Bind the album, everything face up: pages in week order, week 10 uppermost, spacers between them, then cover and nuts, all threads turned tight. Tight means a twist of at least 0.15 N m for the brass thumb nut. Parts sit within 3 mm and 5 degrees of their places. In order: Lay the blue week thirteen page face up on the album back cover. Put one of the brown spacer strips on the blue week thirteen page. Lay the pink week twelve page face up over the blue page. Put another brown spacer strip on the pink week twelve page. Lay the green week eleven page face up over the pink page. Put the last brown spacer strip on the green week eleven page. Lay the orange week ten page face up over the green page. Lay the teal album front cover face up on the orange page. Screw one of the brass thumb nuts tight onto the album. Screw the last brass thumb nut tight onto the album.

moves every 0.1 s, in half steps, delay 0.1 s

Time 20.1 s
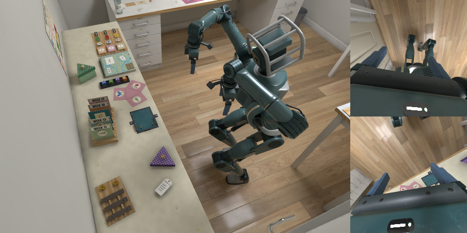C553 R527705499500600500501500400110e570663560 L562701426500600500499500600110e609664371

hold
R500496500 L500496500
R500488500e500488500 L500488500e500488500
R500476500e500474500 L500476500e500474500
R500464500e500464500 L500464500e500464500
R500456500e500460500 L500456500e500460500
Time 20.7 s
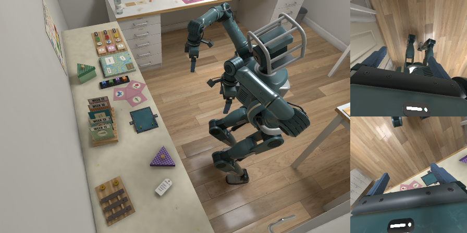C553 R527700499500600500501500400110e570658559 L562696426500600500499500600110e609659371

R500450500e501456498 L500450500e500456503
R500452500e501458498 L500452500e500456503
R500456500e500460500 L500456500e500458500
R500460500e500460500 L500460500e500460500
R500464500e500460500 L500464500e500462500
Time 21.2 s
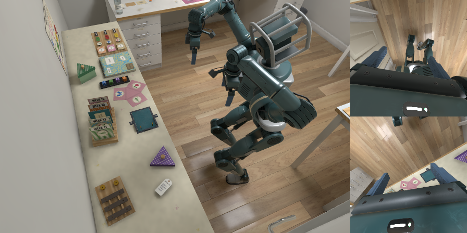C553 R527687499500600500501500400110e570647559 L562683426500600500499500600110e610647371

R500462500e500460500 L500462500e500462500
R500460500e500460500 L500460500e500460500
R500462500e499460502 L500462500e500460500
R500460500e500460500 L500460500e500460500
R500460500e500460500 L500460500e500460500
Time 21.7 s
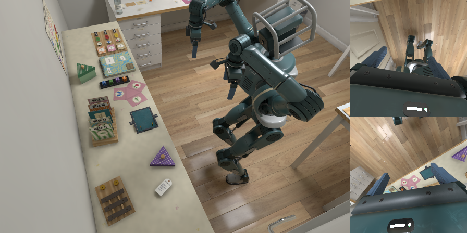C553 R527676499500600500501500400110e570636559 L562672426500600500499500600110e610636371

R500460500e500460500 L500462500e500460500
R500464500e499460502 L500464500e500460500
R500460500e500460500 L500460500e500460500
R500462500e500460500 L500460500e500462500
R500470500e499462502 L500470500e500464497
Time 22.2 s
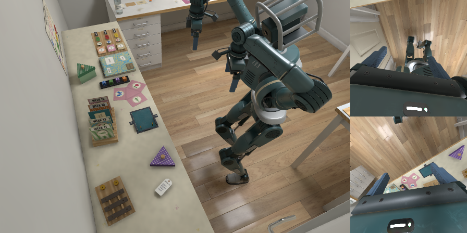C553 R527665499500600500501500400110e570624559 L562661426500600500499500600110e610625371

R500482500e497472503 L500482500e498472496
hold
hold
L500500500
hold
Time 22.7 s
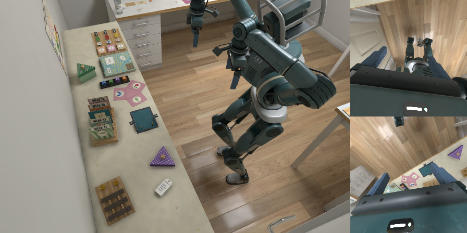C553 R527663499500600500501500400110e570621560 L562659426500600500499500600110e609621370

hold
B501500502
B506502509
B514505522
B523508536
B531510548
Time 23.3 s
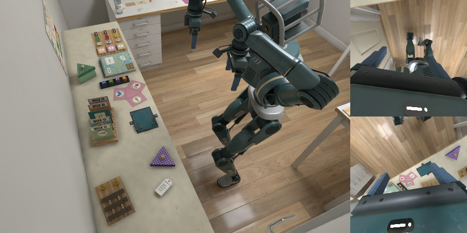C553 R521663491500600500507500400110e559621554 L560659420500600500493500600110e611621367

B537513557
B541515565
B544516570
B546517573
B546517573
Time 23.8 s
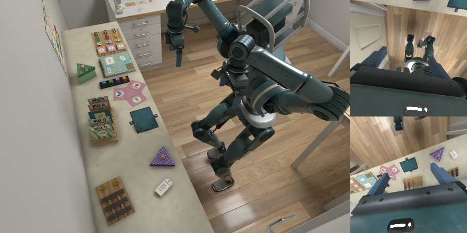C553 R499663453500600500531500405110e521621524 L555659394500600500468500595110e617621356

B544516570
B540515564
B535513556
B528510546
B521507534
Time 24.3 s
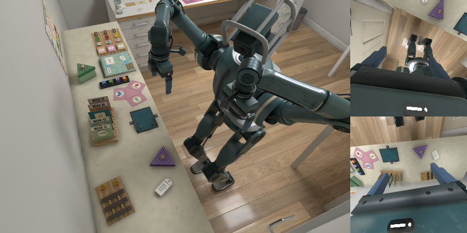C553 R489663414500600500553500415110e493621488 L556659369500600500447500585110e626621347

B513504521
hold
hold
B500500500
Re488510498
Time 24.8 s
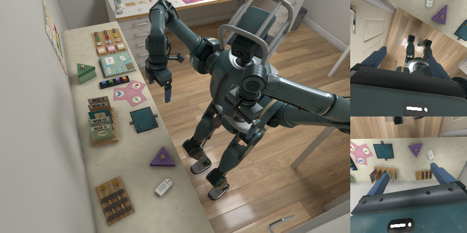C553 R488663408500600500556500417110e490621482 L557659366500600500444500583110e628621346

Re474526494
Re465538489
Re463542487
Re466542484
Re469544481
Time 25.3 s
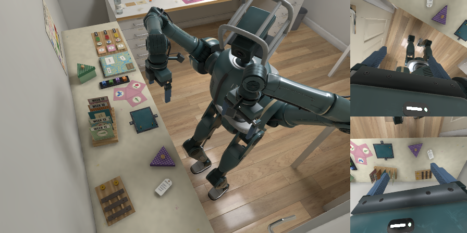C553 R488663408500600500556500417110e481630479 L557659366500600500444500583110e628621346

Re473544480
R500498500e475544477
Re478544476
hold
hold
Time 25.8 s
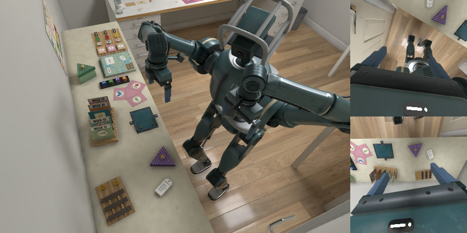C553 R488663408500600500556500417110e475641474 L557659366500600500444500583110e628621346

hold
R482512503500504500500
R461526506500512500500e495500525
R438544508500540500500e502484541
R426554511500570500460e504482542
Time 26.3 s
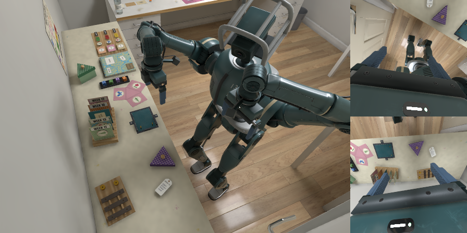C553 R480669409500600500543500410110e475640479 L557659366500600500444500583110e627621346

R422556512500592500460e497498531
R426554511500604500460e492510522
R430554509500608500460e491514516
R431554510499608502460
R433556511499608502460
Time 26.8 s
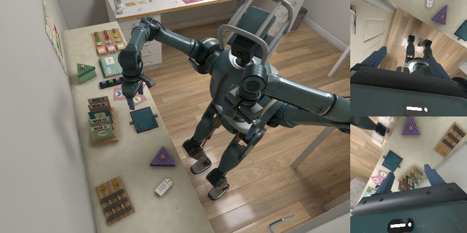C553 R460684412500600500450501413071e473642484 L557659366500600500444500583110e627621346

R433556511500610500461
R433556509500610500500
R433556509500610500500e494514492
R434556510500608500500e495514490
R435556508500608500500e493520486
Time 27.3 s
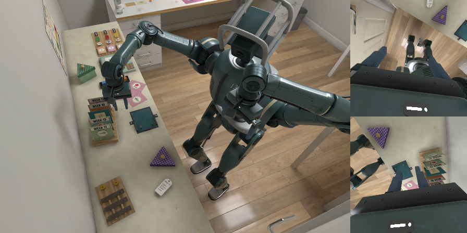C553 R441700415501600500400501500032e471647484 L557659366500600500444500583110e627621346

R435558508500610500500e491524482
R434560510500610500500
R434562510502608501500
R435564508502602501500
R441564508499582502500
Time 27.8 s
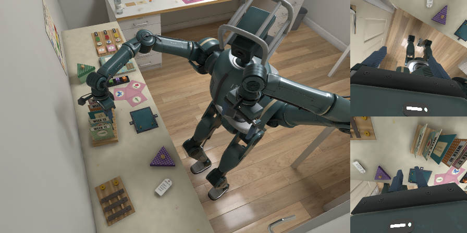C553 R423717418501600500448500586032e468656477 L557659366500600500444500583110e627621346

R447560507499556502500
R462548505500532500500
R480536502500512500500
R492518501
R497504500500500503500
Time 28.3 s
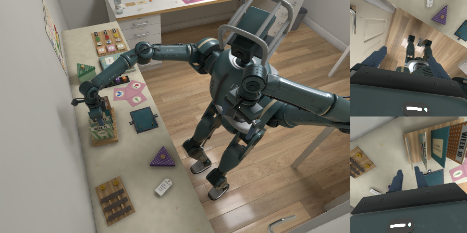C553 R414729419501600500475500597032e467665471 L557659366500600500444500583110e628621346

R500500500
hold
hold
R491502516
R480506536
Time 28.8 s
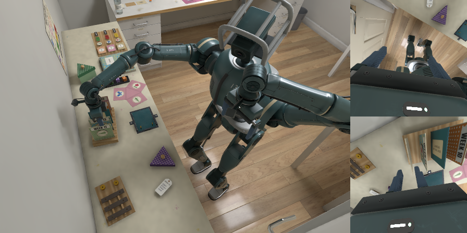C553 R414729420500600500475500597032e467665472 L557659366500600500444500583110e627621346

R468514554
R464524561
R474540546
R486554522
R494550508
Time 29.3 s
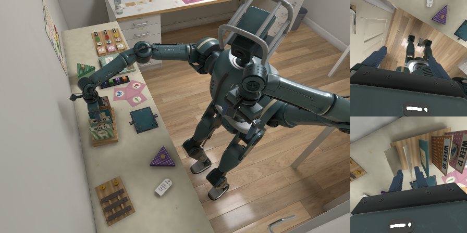C553 R407738432500600500475500597032e465670477 L557659366500600500444500583110e627621346

R499536502500502500500
R500518500
hold
hold
R500498500500500500468
hold
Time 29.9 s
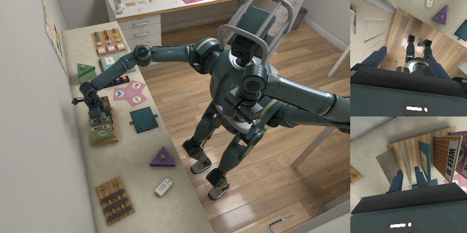C553 R406742433500600500475500597030e465673477 L557659366500600500444500583110e627621346

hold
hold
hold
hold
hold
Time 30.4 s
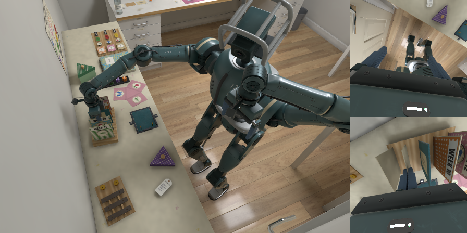C553 R406742433500600500475500597001e465673477 L557659366500600500444500583110e627621346

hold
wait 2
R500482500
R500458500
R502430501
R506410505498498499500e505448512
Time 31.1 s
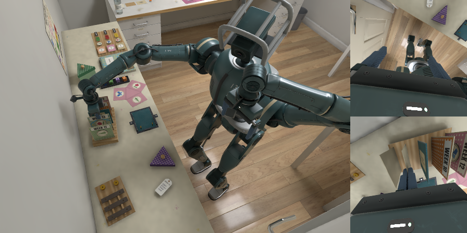C553 R406734433500600500475500597002e465668478 L557659366500600500444500583110e627621346

R523402522487498494500
R545412543473498488500
R565444565459496484500
R579478574449494480500
R583510572444492479500
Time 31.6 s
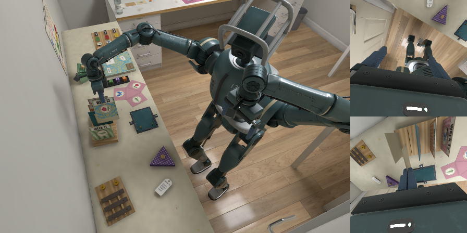C553 R420716446511595472474530592001e469660511 L557659366500600500444500583110e627621346

R580534570443492478500
R575554566443494478500
R572564561443496481500
R566572555443496481500
R561576552443496481500
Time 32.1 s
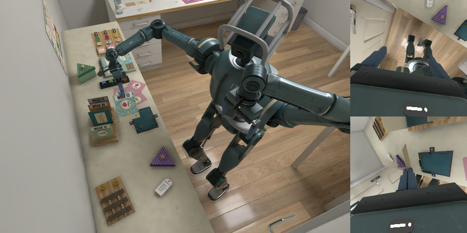C553 R440730463529564429480577560001e485677542 L557659366500600500444500583110e628621346

R553580545447496482500
R546580539452498486500
R539574528465498492500
R531564519478500495500e481520479
R520546507490500497500
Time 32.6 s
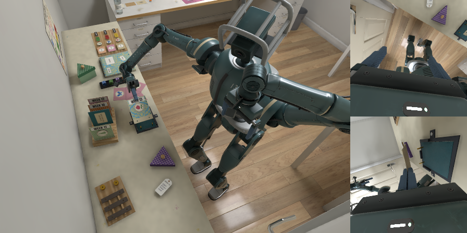C553 R452751472536529411489596527001e485685542 L557659366500600500444500583110e628621346

R510530501
R506518500
hold
hold
hold
hold
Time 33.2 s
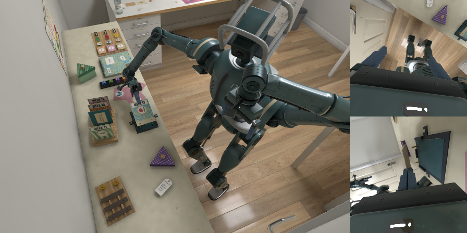C553 R454755473536528411490596526001e483686540 L557659366500600500444500583110e627621346

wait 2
R503514497
R504528495497500500500
R503530497
R501526498
R500526500
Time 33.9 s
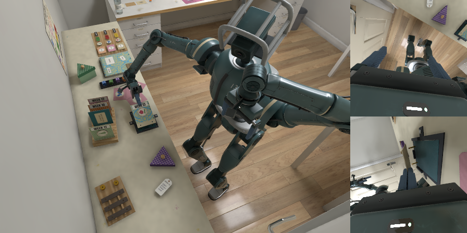C553 R454760472536527411489596525001e481689537 L557659366500600500444500583110e627621346

R501528498
R500526497
R500524500
R500514500
hold
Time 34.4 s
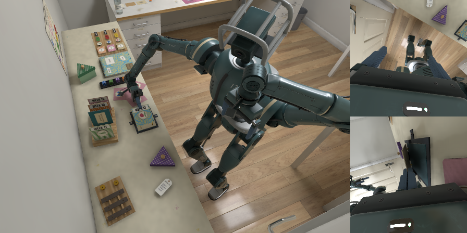C553 R455767472536527411489596525001e479693533 L557659366500600500444500583110e627621346

hold
R501502498500500500540
R501502498500500500540
R500500500500500500540
R500498500500500500540
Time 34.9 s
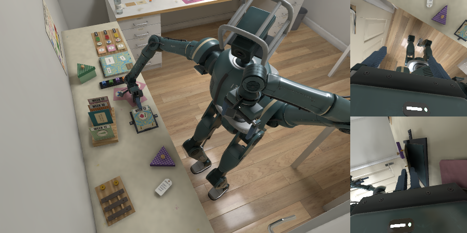C553 R455767472537527411490596524019e479694533 L557659366500600500444500583110e627621346

R500500500500500500532
hold
hold
hold
hold
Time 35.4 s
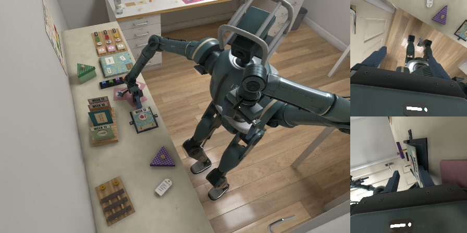C553 R455767472537527411490596524051e479694533 L557659366500600500444500583110e627621346

hold
R491492516
R486482532
R481466541504502501500
R476452535513500503481
R474446497536500507500e529454546
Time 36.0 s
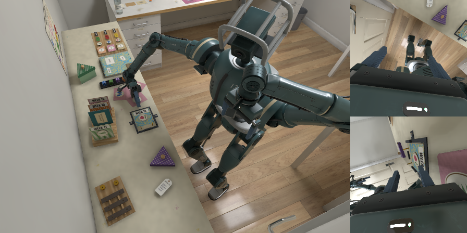C553 R450760479536531412489595529050e482689538 L557659366500600500444500583110e627621346

R478450452559502513500
R478460427570504520500
R480474418573506522500
R482484416572508524500
R482488416572510524500
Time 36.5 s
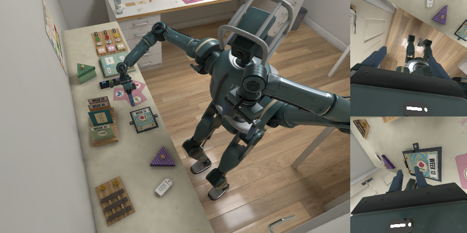C553 R445751460523582447477557579032e482679539 L557659366500600500444500583110e627622346

R482488419572512524500
R482486425566512524500
R484486432551510520500
R488486440537508515500
R491490455519504508500
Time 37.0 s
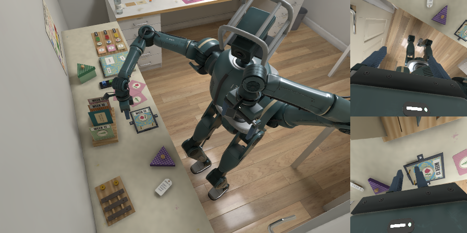C553 R440747440502600497479504598032e467668508 L557659366500600500444500583110e627622346

R493492468507502504500
R497496485
hold
hold
B501500501
B505502510
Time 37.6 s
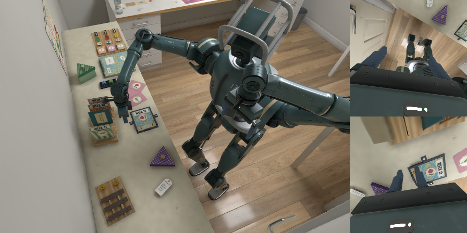C553 R439746436500600500480500598032e466667502 L557659366500600500444500583110e627622346

B513505525
B522508542
B528510555
B532512562
B532512563
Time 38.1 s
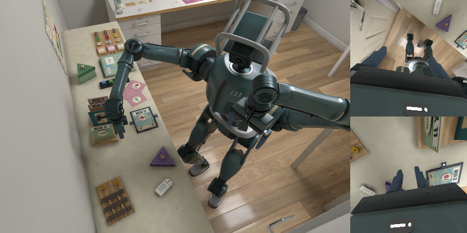C553 R437746396500600500462500592032e452667471 L565659350500600500429500571110e637622344

B530511559
B525509549
B518506534
B508503516
hold
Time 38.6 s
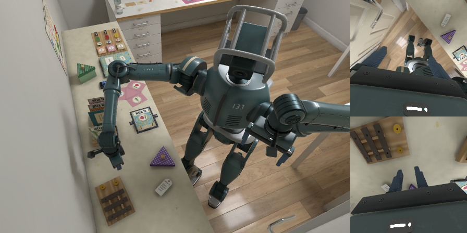C553 R439746367500600500450500586032e443667439 L573659338500600500420500560110e646622343

hold
hold
hold
hold
hold
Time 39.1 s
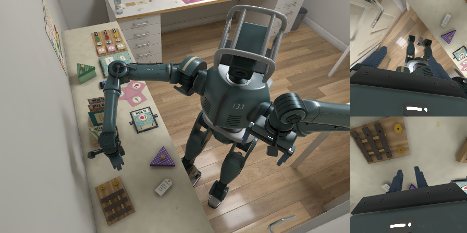C553 R439746368500600500450500587032e443667440 L573659339500600500421500561110e646622343

R501510483
R504524464
R505540444
R506552431
R506556434500502500500
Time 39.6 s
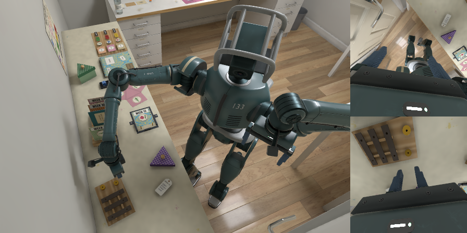C553 R440754357500600500450500587032e446672427 L573659339500600500421500561110e646622343

R505552444
R504540461
R501528477
R499514492
hold
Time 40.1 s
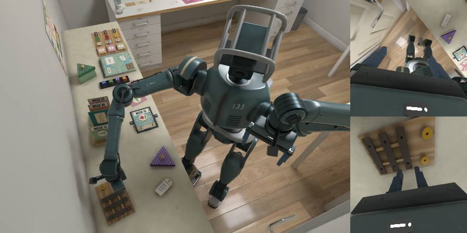C553 R441763348500600500451500587032e450679416 L573659339500600500421500561110e646622343

R500500500
hold
hold
R498514499
R497530497
R497536497
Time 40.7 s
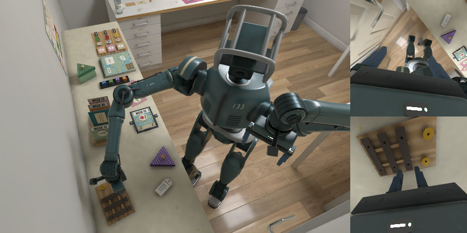C553 R440767348500600500451500587032e450681416 L573659339500600500421500561110e646622343

R497534497
R496528499
R500522500
R500512500
R500504500
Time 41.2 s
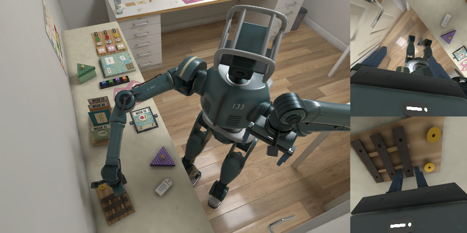C553 R440773347500600500450500587032e451685414 L573659339500600500421500561110e646622343

hold
R500500500500500500468
hold
hold
hold
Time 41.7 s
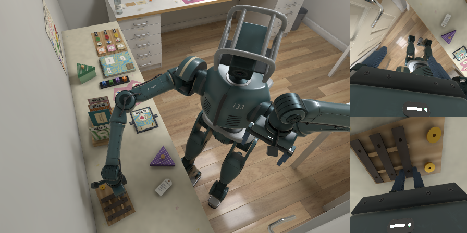C553 R440774347500600500450500587021e451685414 L573659339500600500421500561110e646622343

hold
hold
R503480505
R507458516
R522450548500492500500
R541450579500486500500e467444579
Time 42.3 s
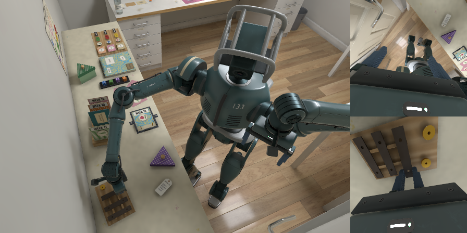C553 R442766352500600500448500586021e448679420 L573659339500600500421500561110e646622343

R552456599500482500500e469448592
R556462607501480498500e477460596
R549470597501482498500
R542478580501486498500
R529486559503490500500
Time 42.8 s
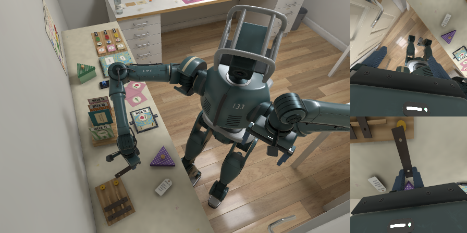C553 R456757378500600499435500576021e442669445 L573659339500600500421500561110e646622343

R520492538
R510496519
hold
hold
hold
B498499496
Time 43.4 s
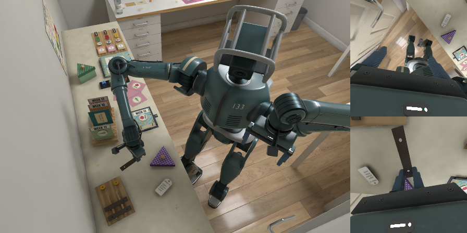C553 R458755383500600500434500575021e442669449 L573659339500600500421500561110e646622343

B492497483
B485493466
B478490451
B474488441
B471488437
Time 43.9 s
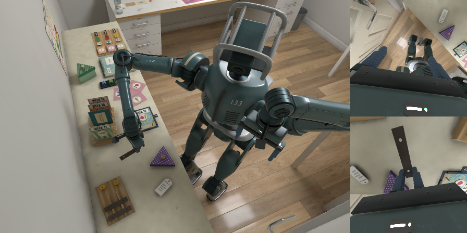C553 R456756404500600500443500582021e449669477 L564659348500600500428500570110e636622343

B472488437
B475489443
B480492454
B486495470
B494498487
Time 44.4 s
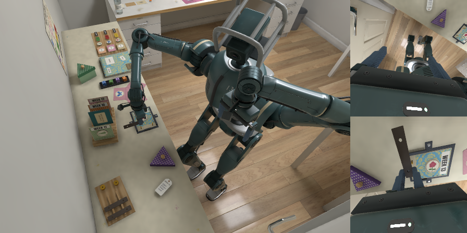C553 R458756443500600500462500592021e465669513 L552659366500600500444500583110e622622346

hold
hold
hold
hold
hold
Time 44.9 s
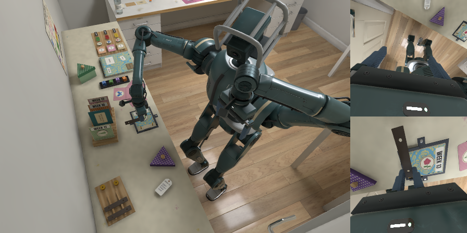C553 R458756445500600500463500593021e465669513 L552659366500600500445500584110e622622345

hold
R509506508
R520514520
R533524533e510524537
R540532539e512530542
